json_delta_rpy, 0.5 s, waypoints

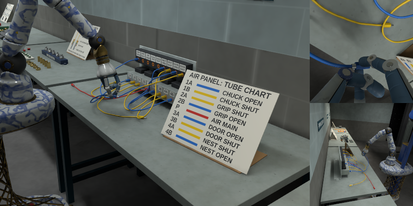R 414 -254 129, 12 -31 -94, 33 -88 33, 18, tips 0 28 101, 8 -1 141, -15 3 146. Base. Camera -236 -1452 609, 56 75 -36, 81 -59 2

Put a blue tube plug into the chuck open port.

{"arm": {"position": {"x": 81.8, "y": 130.6, "z": 92.2}, "rotation": {"roll": -0.4, "pitch": 0.0, "yaw": 31.1}, "grip": 0.03, "thumb": {"thumb_x": 0.0, "thumb_y": 0.4, "thumb_z": 0.6}, "index": {"index_x": -18.6, "index_y": 1.0, "index_z": -10.4}, "middle": {"middle_x": 19.1, "middle_y": -5.4, "middle_z": -9.6}}}
